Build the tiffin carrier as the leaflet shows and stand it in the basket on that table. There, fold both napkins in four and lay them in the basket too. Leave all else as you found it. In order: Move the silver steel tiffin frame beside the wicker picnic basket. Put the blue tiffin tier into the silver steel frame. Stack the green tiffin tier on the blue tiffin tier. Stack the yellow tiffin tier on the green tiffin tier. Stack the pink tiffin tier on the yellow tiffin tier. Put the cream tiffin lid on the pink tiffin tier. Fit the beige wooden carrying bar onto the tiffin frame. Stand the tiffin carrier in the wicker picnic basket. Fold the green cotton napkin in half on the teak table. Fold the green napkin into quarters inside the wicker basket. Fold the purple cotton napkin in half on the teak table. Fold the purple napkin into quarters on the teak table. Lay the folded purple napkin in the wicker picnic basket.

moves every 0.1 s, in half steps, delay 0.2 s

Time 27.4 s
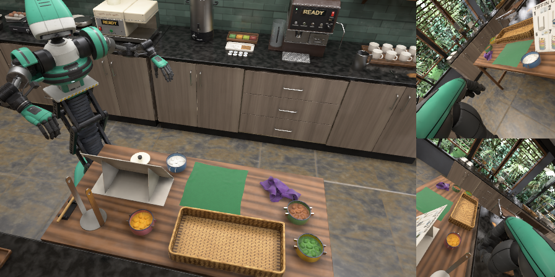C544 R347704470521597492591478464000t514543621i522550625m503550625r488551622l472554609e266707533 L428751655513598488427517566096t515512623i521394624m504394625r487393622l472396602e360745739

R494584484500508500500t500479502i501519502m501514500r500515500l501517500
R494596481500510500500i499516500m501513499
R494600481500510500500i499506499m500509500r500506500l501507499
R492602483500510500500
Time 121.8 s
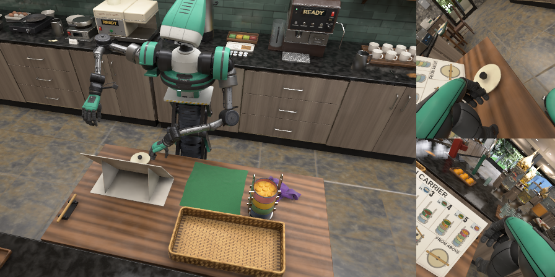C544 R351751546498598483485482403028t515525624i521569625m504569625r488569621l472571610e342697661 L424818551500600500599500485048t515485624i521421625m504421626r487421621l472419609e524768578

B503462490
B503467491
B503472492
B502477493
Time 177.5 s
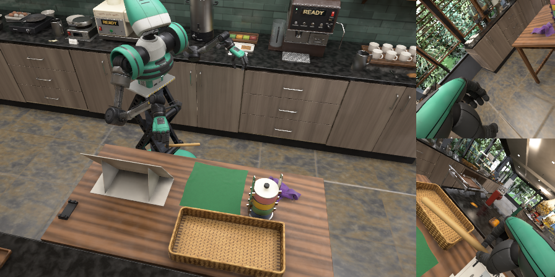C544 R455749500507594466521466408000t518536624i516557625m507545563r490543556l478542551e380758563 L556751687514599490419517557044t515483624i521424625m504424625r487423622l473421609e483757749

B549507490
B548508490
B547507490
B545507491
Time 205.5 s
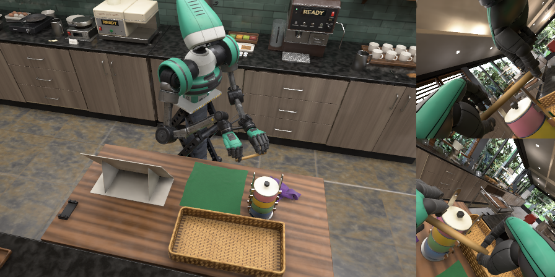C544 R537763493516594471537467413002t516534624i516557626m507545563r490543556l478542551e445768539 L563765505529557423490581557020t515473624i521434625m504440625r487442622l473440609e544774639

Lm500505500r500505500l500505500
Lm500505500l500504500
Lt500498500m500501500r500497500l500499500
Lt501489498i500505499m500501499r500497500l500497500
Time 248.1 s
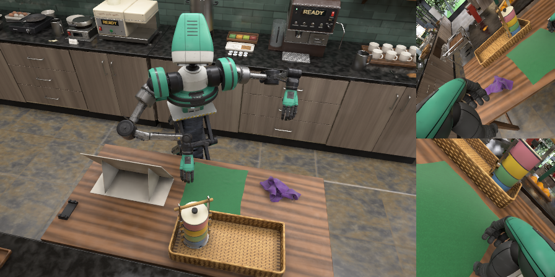C544 R477821514500600502504502400044t515518625i521576625m504576625r487576622l472579609e391768549 L602751562501600502521498598044t515483625i521424626m504423625r487424621l472421609e600749652

Le493542464
hold
hold
hold
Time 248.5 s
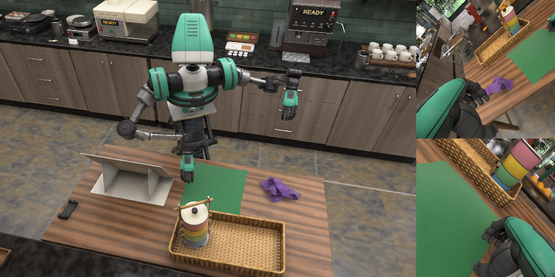C544 R478821514500600502504502400044t515518625i521576625m504576625r487576622l472579609e391769549 L602751562501600502521498598044t515483625i521424626m504423625r487424621l472421609e599756645

L486514488
L473532472
L460550456
L452560446500498500500e494520484
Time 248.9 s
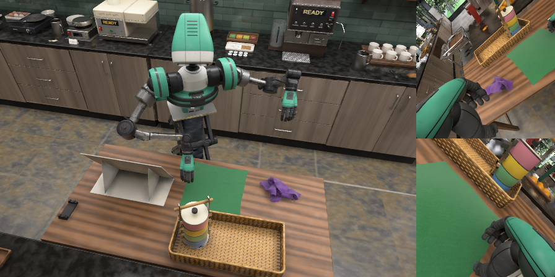C544 R477821514500600502504502400044t515518625i521576625m504576625r487576622l472579609e391769549 L600754559501600502521498598044t515483625i521424626m504423625r487424621l472421609e599757645

L446564441
L445566438
L445568438
L445568438
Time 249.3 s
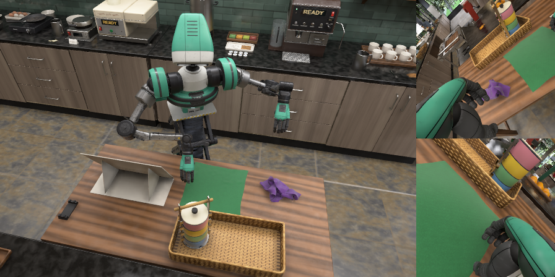C544 R477821514500600502504502400044t515518625i521576625m504576625r487576622l472579609e391769549 L589767548501600503521497598044t515483625i521424626m504423625r487424621l472421609e598760641

L443568437497500501500
L443568437
L443568437
L445568438
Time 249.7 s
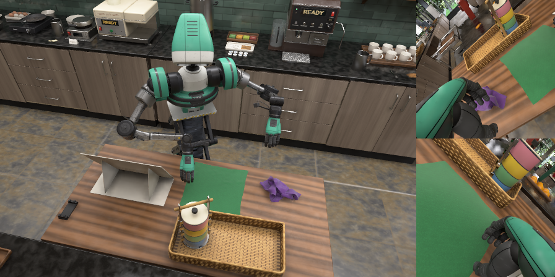C544 R478821514500600502504502400044t515518625i521576625m504576625r487576622l472579609e391769549 L577781535501600503521497598044t515483625i521424626m504423625r487424621l472421609e595767632

L445568438
L445568438
L443568437
L443570437
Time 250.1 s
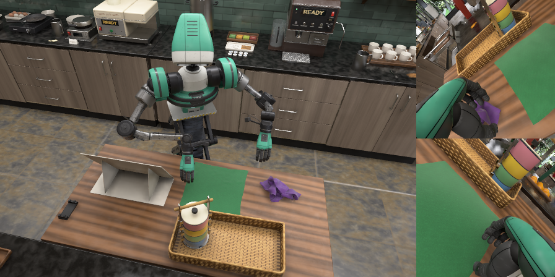C544 R477821514500600502504502400044t515518625i521576625m504576625r487576622l472579609e391769549 L565795522501600503521497598044t515483625i521424626m504423625r487424621l472421609e588774622

L445568438
L445568438
L446566441
L451562445
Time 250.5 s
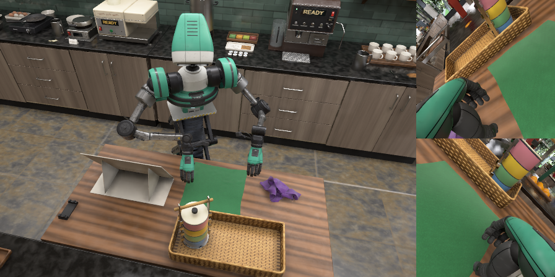C544 R477821514500600502504502400044t515518625i521576625m504576625r487576622l472579609e391769549 L554810509501600503521497598044t515483625i521424626m504423625r487424621l472421609e579780611

L462548457
L473534469
L487518484
L496506495
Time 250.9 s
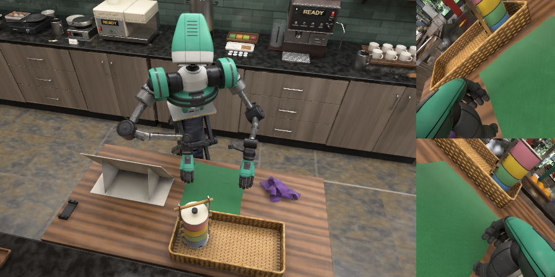C544 R477821514500600502504502400044t515518625i521576625m504576625r487576622l472579609e391769549 L545820500501600502521497598044t515483625i521424626m504423625r487424621l472421609e571783604

hold
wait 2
R500502500 L498502499
R501520498 L497520501
R504540498 L496538499499500502500
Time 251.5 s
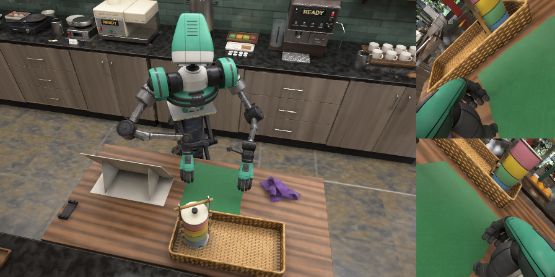C544 R477821514500600502504502400044t515518625i521576625m504576625r487576622l472579609e391769549 L544821500501600502521498598044t515483625i521424626m504423625r487424621l472421609e570783603

R505548496 L494548501
R504544498 L494542498
R501532498 L497530501
R500518500 L500516500
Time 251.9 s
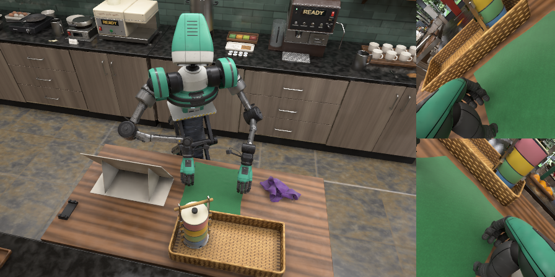C544 R478829513500600502504502400044t515518625i521576625m504576625r487576622l472579609e393772550 L543829499500600502521498598044t515483625i521424626m504423625r487424621l472421609e568785604

L500510500
R499514502m500502501 L500514500
R499512502i500502500
hold
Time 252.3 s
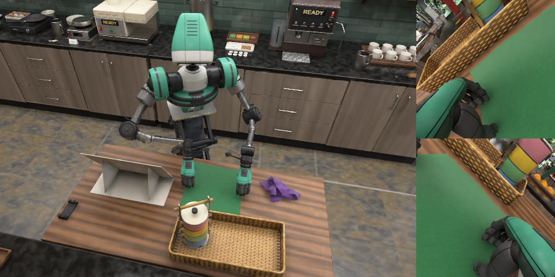C544 R478830513501600501503501400042t515518625i521575625m504575625r487576622l472579609e393772551 L543831499500600500521500598044t515483625i521424625m504424625r487424621l472421609e568786604

Rt500499499m500502501 Li499500500
hold
Ri501502501
Rt500499500m500502502 Li500499500
Rt500502501i500499501m500499502r500497500l500497500 Lt501496500i500503500m500503500r500502500l500504500
Rt500504501i500496501m500496501r500495500l500495500 Lt501494500i500505500m500505500r500505500l500506500
R500510500t500505500i500495500m500495500r500495500l500495500
Rt500505500i500493500m500495500r500495500l500495500 L502512501i500505500m500505500r500505500l500506500
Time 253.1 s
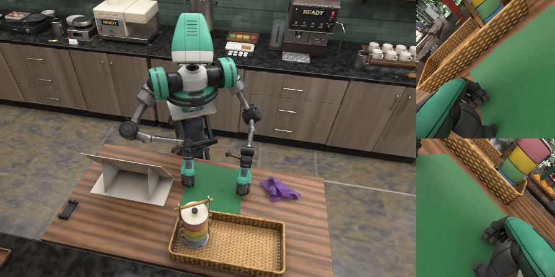C544 R478830513501600500503500400043t515518624i521575626m504575625r488575622l472577609e393772551 L543831499500600501521499598043t514483625i521425625m504425625r487424621l472423609e568786604

Rt500505500i500492499m500495500r500495500l500495500 Lt500495500i500505500m500505500r500504500l500506500
Rt500504500m500495500r500495500l500495500 L502510501t500494500i500505500m500505500r500504500l500505500
R498512503503498502500t500504500i500493500m500495500r500494500l500495500 Li500505500m500505500r500504500l500505500
Rt500505500i500495500m500495500r500494500l501495500 Lt500493500i500505500m500505500r500504500l500505500
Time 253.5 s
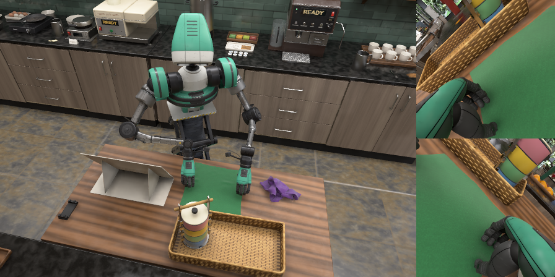C544 R479830512501600500503500400031t515524625i521570626m504569625r488568622l472571609e393772551 L543831499500600501521499598034t515480625i521430625m504431625r487431621l472431609e568786604

Ri500495500m500495500r500494500l501495500 Lt501493499i500505500m500505500r500504500l500505500
R498510503t500505500i500493500m500495500r500494500l500495500 Lt501493499i500505500m500505500r500504500l500505500
Rt500505500m500495500r500494500l500495500 L502512501t501493500i500505500m500505500r500504500l500505500
R498512503t500505500i500493499m500495500r500494500l500495500 L502512501i500505500m500505500r500504500l500505500
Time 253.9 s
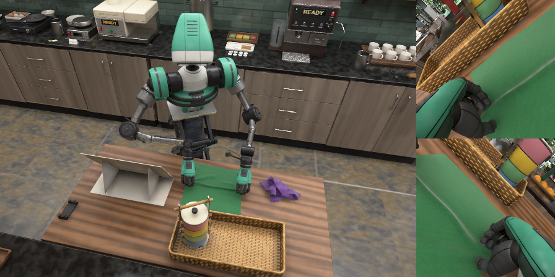C544 R479830512501600500504500400022t515528625i521566626m504563625r488561622l473565609e393772551 L543831499500600501521499598022t515474625i521435625m504437625r487436621l472437609e568786604

Rt500505500i500491499m500495500r500494500l500495500 Lt500496500i500505500m500505500r500504500l500505500
Rt500505500m500495500r500494500l500495500 Lt500494500i500506500m500505500r500504500l500505500
R499510502t500505500i500494500m500495500r500494500l500495500 Lt500494500i500506500m500505500r500504500l500505500
R497510501t500506500i500493500m500495500r500494499l500495500 Lt500494500i500506500m500505500r500504500l501505500
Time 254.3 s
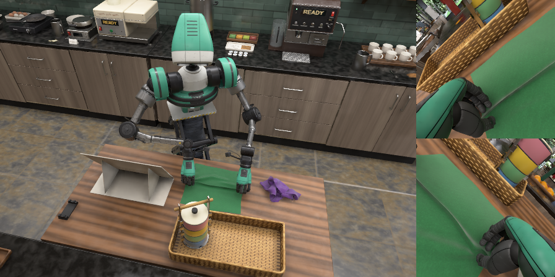C544 R479830513501600500504500400009t515533625i521559626m504557625r487554622l472558609e393772551 L543831499500600501521499598012t515469625i521441626m504443625r487441621l472443609e568786604

Rt500507500i500493500m500495500l500495500 Lt500492499i500507499m500505500r500504500l501505500
Rt500508499i500492498m500495500l500495500 L502512501t500497499i500508499m500505500r500505500l500504500
Rt500508499i500492498m500494500 Lt500495499i500504499m500501500r500506500l500503500
Rt501508497i499495498m500498499 Lt501488496i499507497m500503498r500507500
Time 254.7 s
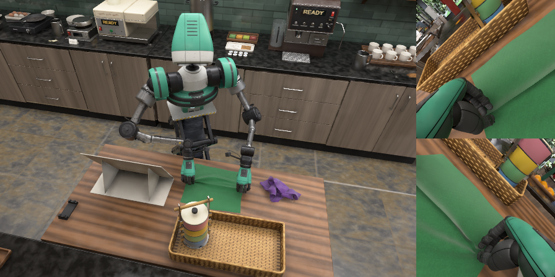C544 R479830513501600501504501400000t515538625i521553627m504552626r487547621l472552609e393772551 L543831499500600501521499598002t515465625i521446626m504449626r487445621l473449609e568786604

Rt502517495i499491497m500497498l501499500 Lt502480494i499510496m501504498
Rt502524491i498487495m501495497 Lt503476491i499512495m501506497
Rt503525490i498486494m501494497
hold
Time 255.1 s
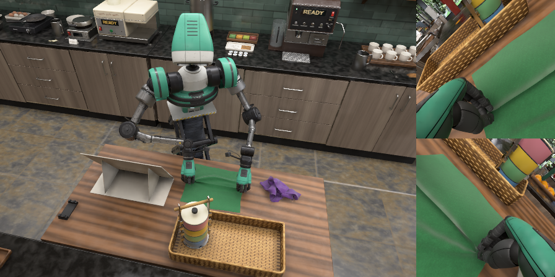C544 R479830513500600501504501400000t515540625i522550626m504550626r487547621l472549609e393772551 L543831499500600501521499598000t515463625i521448626m504449626r487453621l473451609e568786604

hold
hold
hold
hold
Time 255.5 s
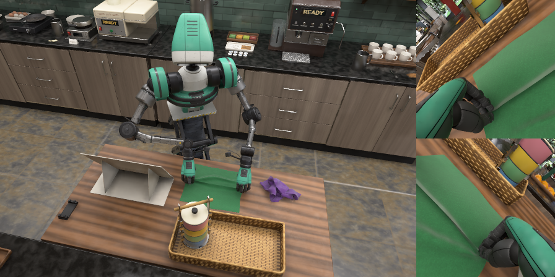C544 R479830513500600501504501400000t512546623i518549625m504549625r487547621l473549609e393772550 L543831499500600501521499598000t515462625i522448626m505449626r487453621l473451609e568786604

R496488495 L501492498
R495470489 L500472493
R497456486 L499458487
R497458491 L496458488
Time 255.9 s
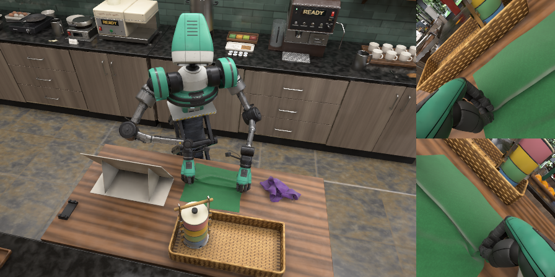C544 R478829512500600501504501400000t512545624i518551626m504550626r487547621l473549609e392771550 L543830499500600501521499598000t515462625i522448626m505449626r487453621l473451609e568785603

R499472494 L497472493
hold
Rt504507498i502494498m500498499r500504500l500504500
hold
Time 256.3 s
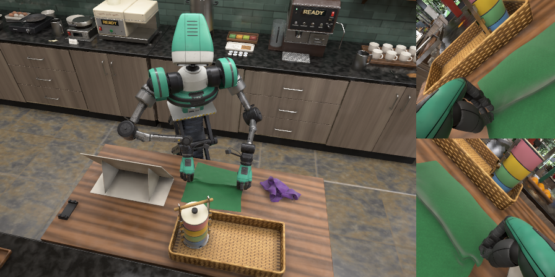C544 R478822510500600501504501400000t512545624i518551626m504550626r487547621l473549609e392769549 L542823497500600501521499598000t515462625i522448626m505449626r487453621l473451609e568784601

Ri502494498
Rt502503499i501497499m500499499
Rt501499500i500499500m500500499
hold
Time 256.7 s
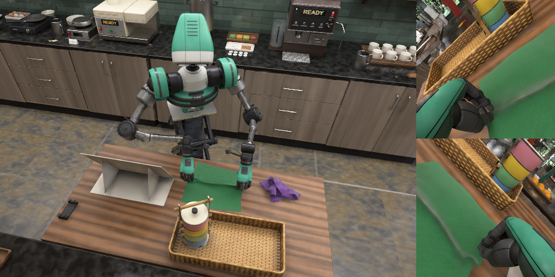C544 R478822510500600501504501400000t514544624i522552626m504551626r487551621l473553609e392769549 L543823497500600501521499598000t515462625i522448626m505449626r487453621l473451609e568784601

Rt501500499i500498499
Rt501501499
Rt501502499 L499500502
hold
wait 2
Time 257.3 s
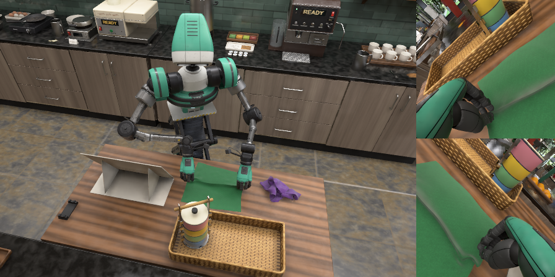C544 R478822510500600501504501400000t514544623i522552626m504551625r487551621l473553609e392769549 L542823497500600501521499598000t515462625i522448626m505449626r487453621l473451609e568784601

R504500508t500499500i500501500m500502500r500502501l499502500
R509502516500502500500t500488501i501511501m499510501r500510501l499508501
R512504518t500476501i501521501m499523502r500521501l499519501 L500500500
R510504517t500474500i500523500m500523500l500522500
Rt500482500i499516499r501511499l501515499
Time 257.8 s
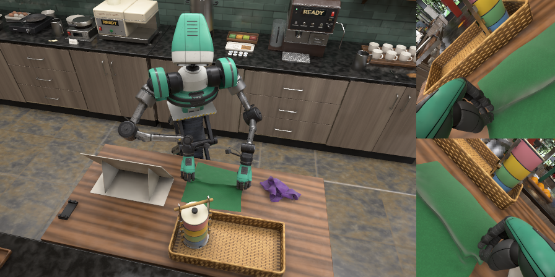C544 R479822513500600501503501400012t514534624i523561627m503561626r487561622l471562610e393771549 L542823497500600501521499598000t515462625i522448626m505449626r487453621l473451609e568784601

R502500504501500498500t501492500r500508499l501509499
hold
Ri499500500
R500502500t501501500
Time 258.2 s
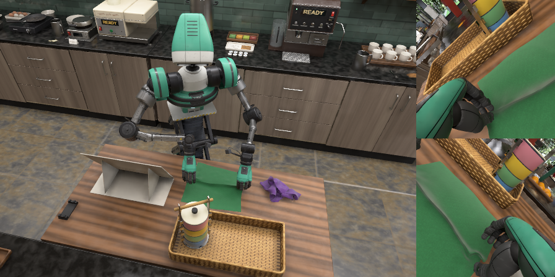C544 R480823514501600502503502400045t514516624i522577626m504576625r488575621l472578609e394771549 L542823497500600501521499598000t515462625i522448626m505449626r487453621l473451609e568784601

R500518500t500501500i499499500
R499534502
R499540502499500502500
R500536500
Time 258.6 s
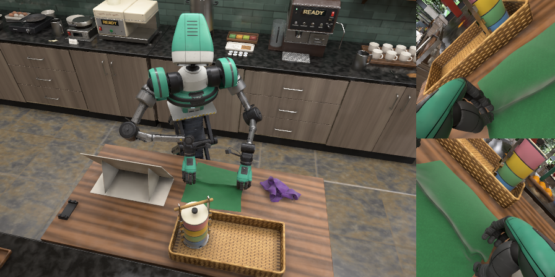C544 R480826514500600502503502400044t515517624i521577626m504577625r487576621l472579609e394772550 L542823497500600501521499598000t515462625i522448626m505449626r487453621l473451609e568784601

R500526500
R500516500
hold
R498512503
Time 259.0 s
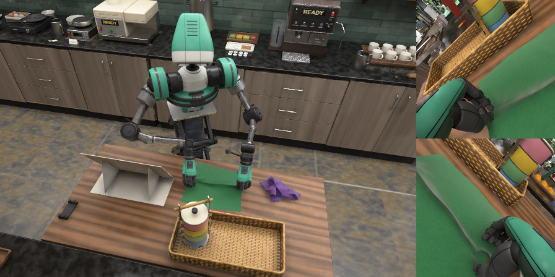C544 R480830513500600500503500400043t515517624i520575625m504576625r487576621l472579609e394774551 L542823497500600501521499598000t515462625i522448626m505449626r487453621l473451609e568784601

Ri501502500
hold
R498510503m501501501
hold
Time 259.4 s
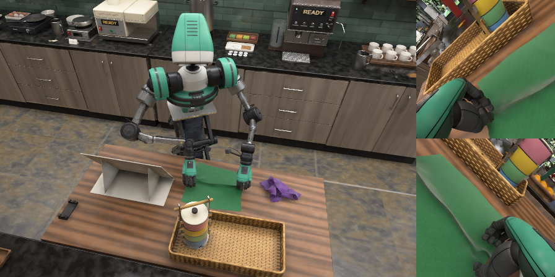C544 R480830514500600500503500400043t515518625i521576625m504576625r487576621l472579609e394774551 L542823497500600501521499598000t515462625i522448626m505449626r487453621l473451609e568784601

Rt500500501i501502501
hold
Rt500502501i500499501m500498501r500497500l500498500
Rt500506500i500495500m500495500r500495500l500496500
R499510502
Rt500507499i500494500m500495500r500495500l500496500
Rt500507499i500494500m500495500r500495500l500496500
Rm500495500r500495500l500496500
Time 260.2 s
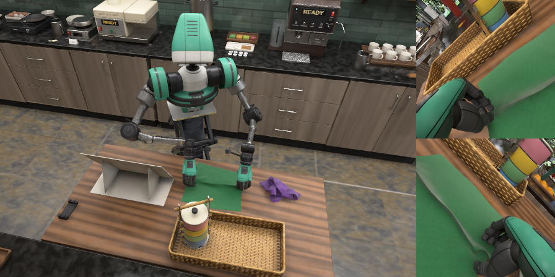C544 R480830514500600501503501400037t515521625i521573625m504572625r487572621l472575609e394774551 L542823497500600501521499598000t515462625i522448626m505449626r487453621l473451609e568784601

Rt500504500i500494500m500495500r500495500l500495500
Rt500503500i500494500m500495500r500495500l500495500
Rt500503500i500494500m500495500r500495500l500495500
Rt500504500i500493500m500495500r500495500l500494500
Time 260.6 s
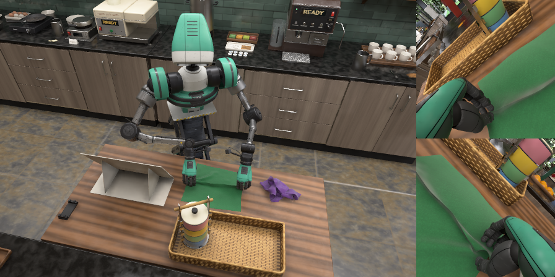C544 R480830513500600500503500400025t515527624i521569626m504566625r487566621l472570609e394774551 L542823497500600501521499598000t515462625i522448626m505449626r487453621l473451609e568784601

Rt500504500i500493499m500495500r500495500l500494500
Rt500504500i500493499m500495500r500495500l500494500
Rt500504500i500493500m500495500r500495500l501494500
R498508503t500504500m500495500r500495500l501494500
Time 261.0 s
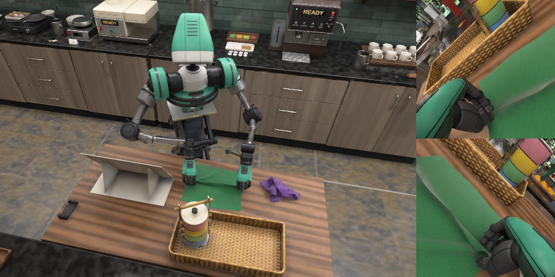C544 R480830513501600500503500400015t515531624i521563626m504560625r487559622l472562610e394774551 L542823497500600501521499598000t515462625i522448626m505449626r487453621l473451609e568784601

Rt500504500i500495500m500495500r500495500l500494500
R498510503t500504500i500493500m500495500r500495500l500494500
Rt500505500m500495500r500495500l500494500
Rt500505500m500495500r500495500l500495500
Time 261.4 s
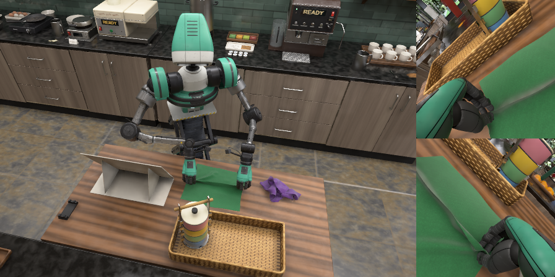C544 R480830513500600500503500400004t515536624i521556626m504554625r487553622l472555610e394774551 L542823497500600501521499598000t515462625i522448626m505449626r487453621l473451609e568784601

Rt500505500i500500499m500495500r500496500
Rt500507499
Rt500507498i500494498m500498499
Rt501515495i499489497m500496497
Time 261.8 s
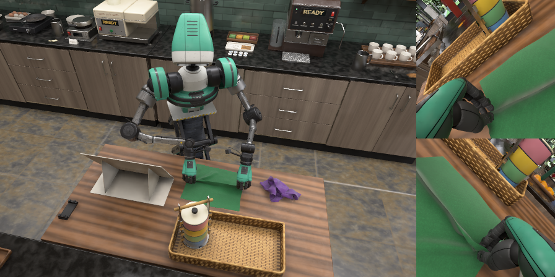C544 R480830513500600500503500400000t515538625i521554626m504550626r487548622l472549610e394774551 L542823497500600501521499598000t515462625i522448626m505449626r487453621l473451609e568784601

Rt502521491i499485495m500494496
Rt502523491i498486495
hold
Rm501493497
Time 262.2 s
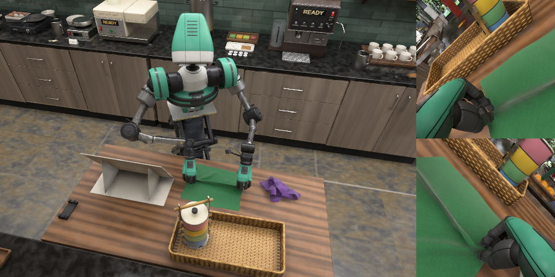C544 R480830514500600501503501400000t515539625i522552626m504551626r487547622l472549610e394774551 L542823497500600501521499598000t515462625i522448626m505449626r487453621l473451609e568784601

Rt503523491i499486495m501492497
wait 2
Ri498486494
R497504501t503524490
R495486497
R494466491500500500500
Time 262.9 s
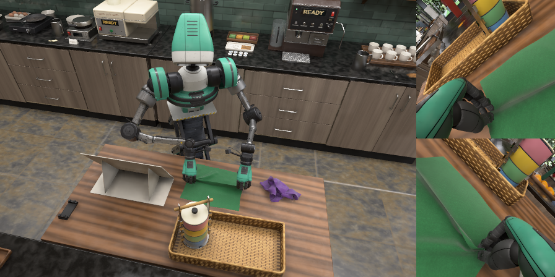C544 R480830514500600501503501400000t514538625i520551626m504550626r487547622l472549610e395774551 L542823497500600501521499598000t515462625i522448626m505449626r487453621l473451609e568784601

R496454488
R497460491
R499476494
L500500500
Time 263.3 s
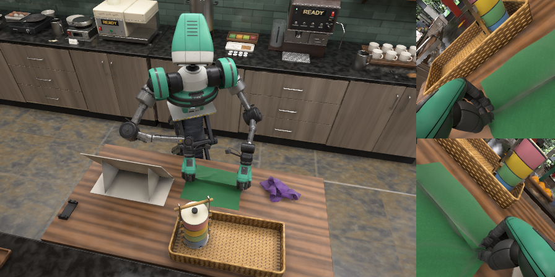C544 R480823512500600501503501400000t514538625i520552626m504550626r487547622l472549610e393772550 L542823497500600501521499598000t515462625i522448626m505449626r487453621l473451609e568784601

hold
hold
R497482486498500499500 L497480486497500501500
R494460469496500499500 L494458469494500501500
R489438452491500499500 L491436453492500502500
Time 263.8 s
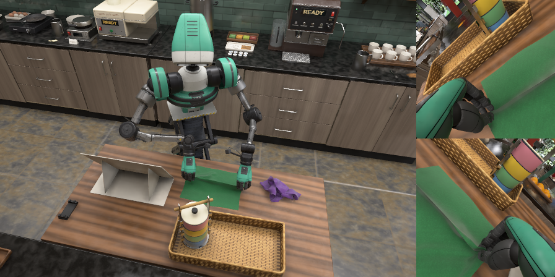C544 R480822511500600501503501400000t514538625i520552626m504550626r487547622l472549610e393771549 L542823497500600501521499598000t516462625i522448626m505449626r487453621l473451609e568783600

R486426442490500500500e492466483 L489426444490500500500
R485420437488500499500e494462481 L488416439489500502500
R486416435488500499500 L488414436489498502500
R485418437488498499500 L488414436489498502500
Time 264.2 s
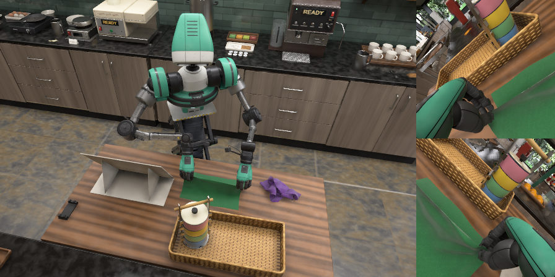C544 R477808500500600495503495400000t514538625i520552626m504550626r487547622l472549610e392764546 L540809486499600495521505598000t516462625i522448626m505449626r487453621l473451609e565778591

R486424439490498500500 L490420440489500502500
R490458457 L493452457492500502500
R497496483 L497490479
R505526518501500498500 L503522514501500498500
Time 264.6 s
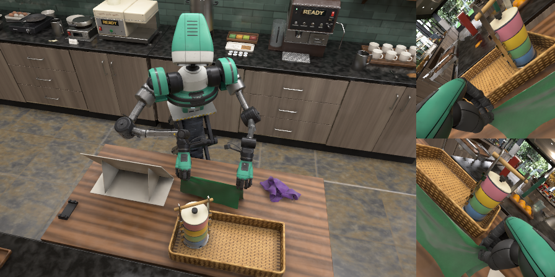C544 R474792487500599487504487401000t514539625i520552626m504550626r487547622l472549610e392759543 L538793473497599488520512597000t516462625i522448626m505449626r487453621l473451609e561769581

R510540546503500499500 L510538543504500498500
R512540564504500501500 L513542562504500498500
R515534571506500502500e503514507 L515536571506500499500
R515536571507500500500e504514505 L515538573507500500500
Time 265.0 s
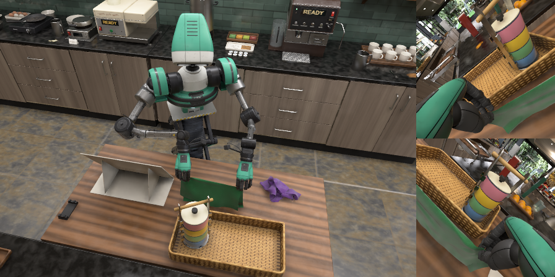C544 R476798492501599489504489401000t514539625i520552626m504550626r487547622l472549610e391763545 L538798477498599489520511597000t516462625i522448626m505449626r487453621l473451609e564774587

R514544568507500500500 L513544569507500500500
R514552565509500501500 L513552567508500498500
R513552562509500501500 L512552564508500498500
R513554562507500500500 L512556564508500498500
